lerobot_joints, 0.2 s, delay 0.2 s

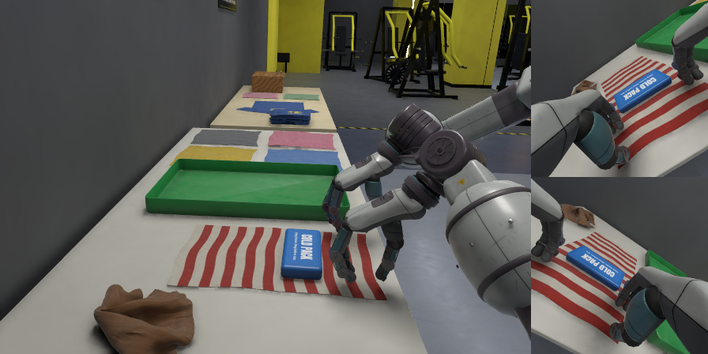R joints 63 45 -53 137 25 -97 66, 563 -115 40, 0 0 -100, 100 -1 0, 35, tips 21 30 153, 30 86 155, 6 86 155. L joints 55 37 -44 136 21 -102 57, 561 95 42, 0 0 -100, -100 1 0, 36, tips 21 -29 153, 30 -86 154, 6 -86 154. Torso joints 453. Base. Camera 701 849 465, 6 -95 -32, -100 -7 2
{"right_j1.pos": 63.0, "right_j2.pos": 45.2, "right_j3.pos": -53.0, "right_j4.pos": 136.6, "right_j5.pos": 25.4, "right_j6.pos": -97.3, "right_j7.pos": 65.8, "right_grip.pos": 30, "right_thumb_x.pos": 21.3, "right_thumb_y.pos": 30.3, "right_thumb_z.pos": 153.1, "right_index_x.pos": 29.7, "right_index_y.pos": 86.0, "right_index_z.pos": 154.7, "right_middle_x.pos": 5.9, "right_middle_y.pos": 86.2, "right_middle_z.pos": 154.7, "left_j1.pos": 55.4, "left_j2.pos": 37.2, "left_j3.pos": -44.2, "left_j4.pos": 136.4, "left_j5.pos": 20.7, "left_j6.pos": -102.2, "left_j7.pos": 56.9, "left_grip.pos": 30, "left_thumb_x.pos": 21.1, "left_thumb_y.pos": -29.4, "left_thumb_z.pos": 153.5, "left_index_x.pos": 29.8, "left_index_y.pos": -85.8, "left_index_z.pos": 154.3, "left_middle_x.pos": 5.5, "left_middle_y.pos": -86.0, "left_middle_z.pos": 154.4, "t1.pos": 453.5, "forward.pos": 0.0, "left.pos": 0.0, "turn_left.pos": 0.0}

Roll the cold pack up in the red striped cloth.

{"right_j1.pos": 61.7, "right_j2.pos": 45.3, "right_j3.pos": -53.3, "right_j4.pos": 135.9, "right_j5.pos": 24.2, "right_j6.pos": -96.0, "right_j7.pos": 66.3, "right_grip.pos": 30, "right_thumb_x.pos": 21.0, "right_thumb_y.pos": 30.0, "right_thumb_z.pos": 153.1, "right_index_x.pos": 29.6, "right_index_y.pos": 86.3, "right_index_z.pos": 154.7, "right_middle_x.pos": 6.0, "right_middle_y.pos": 86.1, "right_middle_z.pos": 154.8, "left_j1.pos": 54.4, "left_j2.pos": 37.3, "left_j3.pos": -44.7, "left_j4.pos": 135.4, "left_j5.pos": 19.5, "left_j6.pos": -100.5, "left_j7.pos": 56.8, "left_grip.pos": 30, "left_thumb_x.pos": 21.6, "left_thumb_y.pos": -30.4, "left_thumb_z.pos": 152.8, "left_index_x.pos": 29.8, "left_index_y.pos": -86.1, "left_index_z.pos": 155.1, "left_middle_x.pos": 5.6, "left_middle_y.pos": -85.8, "left_middle_z.pos": 154.5, "t1.pos": 453.4, "forward.pos": 0.1, "left.pos": -0.1, "turn_left.pos": 0.0}
